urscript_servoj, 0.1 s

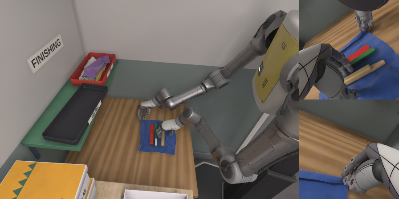R joints 19 15 -45 70 2 -31 52, 631 -76 30, 7 27 -96, 99 13 11, 0, tips 18 49 132, 27 59 136, 6 54 133, -12 52 131. L joints 6 4 -60 81 -32 -73 89, 454 -12 29, 4 -4 -100, -95 -31 -3, 39, tips 14 -23 134, 25 -78 135, 6 -78 135, -12 -79 132. Torso joints 938. Base. Camera 363 647 885, 22 -71 -66, -94 -33 4
servoj([0.3316, 0.2627, -0.7879, 1.2177, 0.0415, -0.5426, 0.9116]) # right
rq_move(255) # right
set_thumb([0.018, 0.049, 0.132]) # right
set_index([0.027, 0.059, 0.136]) # right
set_middle([0.006, 0.054, 0.133]) # right
set_ring([-0.012, 0.052, 0.131]) # right
servoj([0.1031, 0.0667, -1.0466, 1.4095, -0.5639, -1.2695, 1.5467]) # left
rq_move(158) # left
set_thumb([0.014, -0.023, 0.134]) # left
set_index([0.025, -0.078, 0.135]) # left
set_middle([0.006, -0.078, 0.135]) # left
set_ring([-0.012, -0.079, 0.132]) # left
set_torso([0.938])
set_base([0.000, 0.000, 0.0000])

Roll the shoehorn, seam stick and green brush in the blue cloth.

set_thumb([0.019, 0.063, 0.126]) # right
set_index([0.023, 0.045, 0.131]) # right
set_middle([0.006, 0.053, 0.132]) # right
set_ring([-0.012, 0.052, 0.132]) # right
servoj([0.0984, 0.0661, -1.0492, 1.4102, -0.5679, -1.2703, 1.5489]) # left
set_middle([0.007, -0.078, 0.136]) # left
set_base([0.000, 0.000, 0.0001])
